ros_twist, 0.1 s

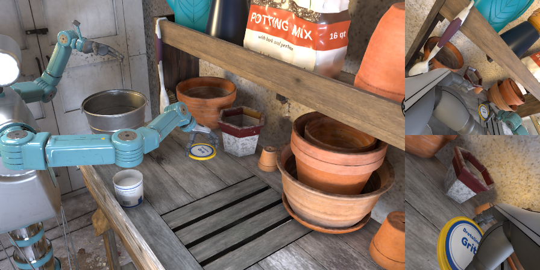R 675 -228 141, 2 -7 -100, 100 -3 2, 96, tips 15 -21 117, 22 107 124, 4 107 125. L 491 194 448, 3 -99 -14, -93 -7 35, 96, tips 15 12 123, 21 -106 124, 4 -106 125. Camera -5 -1281 915, 47 73 -49, 84 -55 -1

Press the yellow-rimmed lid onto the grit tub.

right_twist: {linear: {x: 0.001, y: 0.003, z: 0.087}, angular: {x: 0.00, y: 0.00, z: 0.00}}
right_gripper: {position: 0.096}
right_thumb: {thumb_x: 0.000, thumb_y: 0.000, thumb_z: 0.000}
right_index: {index_x: 0.000, index_y: 0.000, index_z: 0.000}
right_middle: {middle_x: 0.000, middle_y: 0.000, middle_z: 0.000}
left_twist: {linear: {x: 0.004, y: 0.000, z: 0.081}, angular: {x: 0.00, y: 0.00, z: 0.00}}
left_gripper: {position: 0.096}
left_thumb: {thumb_x: 0.000, thumb_y: 0.000, thumb_z: 0.000}
left_index: {index_x: 0.000, index_y: 0.000, index_z: 0.000}
left_middle: {middle_x: 0.000, middle_y: 0.000, middle_z: 0.000}
